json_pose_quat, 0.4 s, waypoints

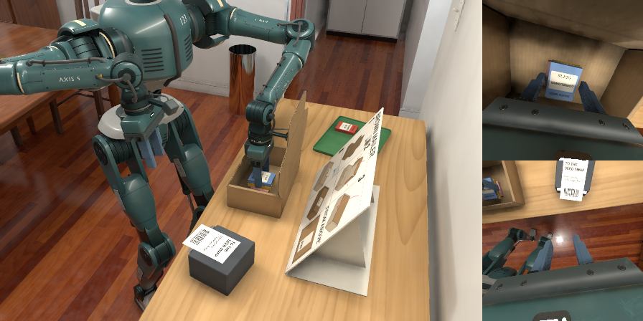R 386 -269 256, 15 8 -98, 50 -86 1, 39. L 435 61 43, 7 3 -100, 41 -91 0, 67. Base. Camera 1077 -733 831, -55 60 -59, 73 68 1
{"right": {"position": [0.386, -0.269, 0.256], "rotation": [0.019, -0.962, -0.260, -0.085], "gripper": 0.039}, "left": {"position": [0.435, 0.061, 0.043], "rotation": [0.006, -0.977, -0.209, -0.038], "gripper": 0.067}, "base": [0.000, 0.000, 0.000]}

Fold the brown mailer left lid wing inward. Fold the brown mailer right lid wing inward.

{"left": {"position": [0.436, 0.061, 0.074]}}
